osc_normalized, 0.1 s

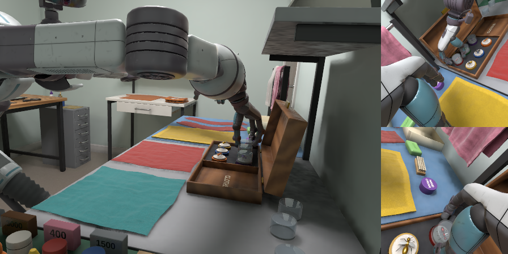R 828 147 835, 0 0 -100, 81 58 0, 54, tips 21 20 153, 30 95 155, 6 95 155. L 678 376 967, 0 0 -100, -77 64 0, 119, tips 22 14 152, 30 -130 154, 6 -130 154. Camera 648 -844 1096, -3 98 -22, 100 5 6

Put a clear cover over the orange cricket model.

[0.000, 0.000, 0.013, 0.000, 0.000, 0.000, 0.10, 0.000, 0.000, 0.000, 0.000, 0.000, 0.000, 0.000, 0.000, 0.000, 0.000, 0.000, 0.000, 0.000, 0.000, 0.000, -1.00, 0.000, 0.000, 0.000, 0.000, 0.000, 0.000, 0.000, 0.000, 0.000]
